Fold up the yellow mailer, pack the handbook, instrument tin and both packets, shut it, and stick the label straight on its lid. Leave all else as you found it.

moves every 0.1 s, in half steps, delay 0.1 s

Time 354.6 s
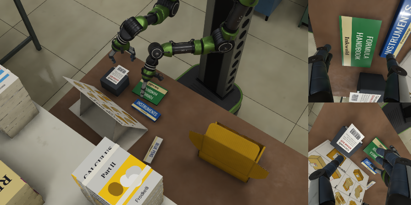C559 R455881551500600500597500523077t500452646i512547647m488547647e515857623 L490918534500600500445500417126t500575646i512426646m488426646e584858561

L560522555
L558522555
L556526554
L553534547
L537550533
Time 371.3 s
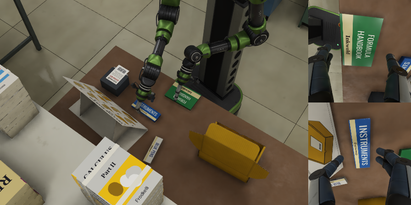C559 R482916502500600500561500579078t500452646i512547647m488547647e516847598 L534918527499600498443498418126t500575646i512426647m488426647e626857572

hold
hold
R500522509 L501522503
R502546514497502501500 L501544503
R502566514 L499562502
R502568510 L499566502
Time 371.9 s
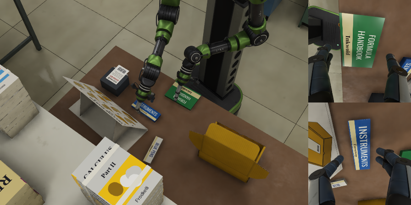C559 R482919503500600500561500579078t500452646i512547647m488547647e516847598 L534920527499600498443498418126t500575646i512426647m488426647e626857571

R500558504500500500500 L499558502
R501544503 L502546501
R501530503 L502532501
R502518501 L501520503
L505510509
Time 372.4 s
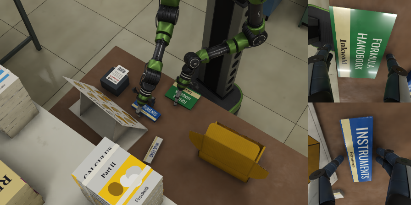C559 R482931504500600500562500579078t500452646i512547647m488547647e515846596 L534931527499600499443498418126t500575646i512426647m488426647e624858571

L508504515
L513504519500500500500t500499500
Rm500499500 L513502519
Lt500497501
Lt500496502
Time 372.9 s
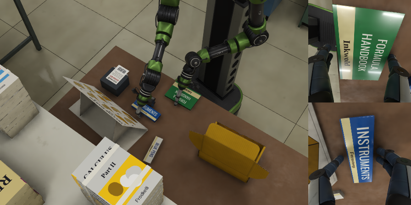C559 R482931503500600500562500579078t500452645i512547646m488548646e515845595 L535933529498600498443497418126t500578644i512426647m488426647e626857571

hold
Rt500499500 L503500504t500495502
Ri500499501 Lt500494502
Rm500498501
hold
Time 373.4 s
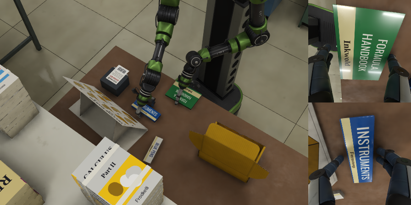C559 R482931503500600500562500579078t500452645i512548646m488548646e515845595 L536932530498600498443497418126t500577645i512426647m488426647e627857571

Lt500495502
Rt500504500i500495500m500495500 Lt500496502i500504500m500504500
Rt500512500i500488500m500488500 Lt500498501i500512500m500512500
Lm500511500
Rt500512500i500488500m500488500 Li500510499m500510499
Rt500501500i500498500m500498500 Lt500492503i500499501m500499501
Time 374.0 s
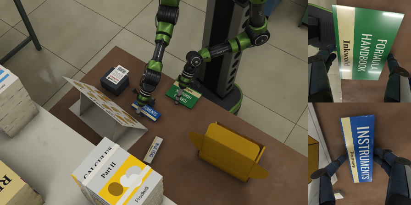C559 R482931503500600500562500579064t500460645i512541647m488541647e515845595 L536932530498600498443497418122t500576645i512437647m488437647e627857571

Rt500509498i500493499m500493499 Lt500483505i500503502m500504502
Rt500519496i500485498m500485498 Lt500473507i500511504m500512504
Rt500525493i500480496m500480496 Lt500472506i500515503m500516503
Rt500522494i500480496m500480496 Lt500473504i500516501m500516501
Rt500522494i500478496m500478496 Lm500516501
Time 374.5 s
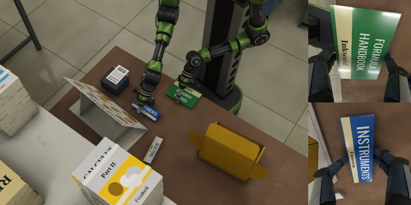C559 R483931503500600500562499579052t500468644i512537646m488537646e515845595 L536932530498600497443497418111t500569647i512440649m488440649e627857571

hold
hold
Lm500517502
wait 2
R498498504 L501496503
R498488504 L500486500
R498474504 L495474496
R501460503 L490464489
R503450504 L483458476t500477503i500518502m500519501
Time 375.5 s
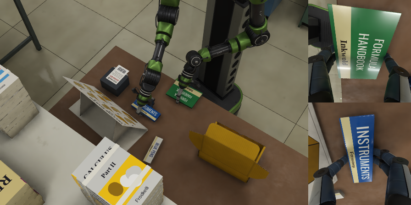C559 R482930503500600500562500579052t500467645i512536646m488536646e515846596 L536931530499600498443498418110t500567647i512439648m488439648e627857571

R503448504 L477460469
R501462503 L482472473
L488484483
hold
hold
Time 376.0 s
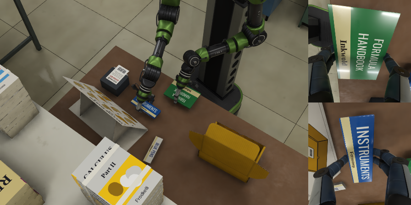C559 R482922503500600500562500579052t500467645i512536646m488536646e516848599 L533925525499600498443498418110t500566647i512439648m488439648e623858571

hold
R501496503
R500494509500502500500 L500496504
R499480535500508500500 L497486507
R497464565500516500500 L490474511
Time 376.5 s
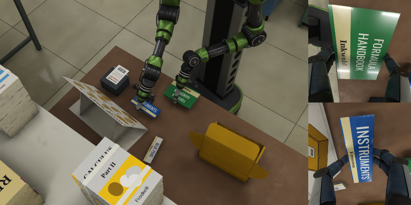C559 R482922504500600500562500578052t500467645i512536646m488536646e516848599 L532924525499600498443498418110t500566647i512439648m488439648e623858571

R499452590500522500500 L487464514
R500444602500526500500 L486458515500502500500
R501442605500526500500 L485458517
R499442604500526500500 L486458515501502498500
R499442604500526500500 L486458515
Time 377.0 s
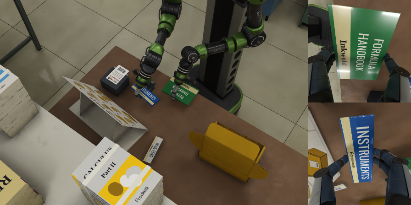C559 R482912521500600499573500568052t500467645i512536646m488536646e520855614 L530918527499600498442498418110t500566647i512439648m488439648e623858570

R499442604503526499500 L484458515
R501442605503526499500 L484458515t500479504i500520502m500520502
R501442605502526501500 L486458515503502499500
R503442606502528501500 L486458515
R501440605502528501500 L486458515
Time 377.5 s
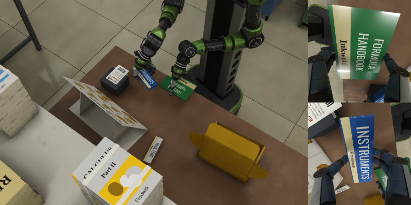C559 R482901541500600499584500554052t500467645i512536646m488536646e524859630 L527910530500600499442499419110t500566647i512439648m488439648e620859568

R501440605501528498500 L487458514
R501442605501528498500 L487458514500502500500
R501442605503528499500 L486458515
R501442605502528501500 L486456515
R502440603502528501500 L486458515501502498500
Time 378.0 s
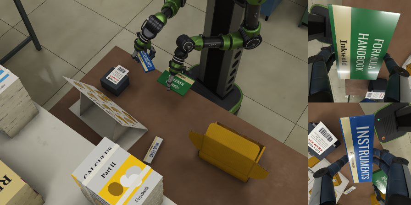C559 R482889561500600499593500537052t500467645i512536646m488536646e528860643 L524902532500600500441500419110t500566647i512439648m488439648e618859567

R503444599502528501500 L487458514
R503458572 L490470511
R502476541503512499500
R501490516
hold
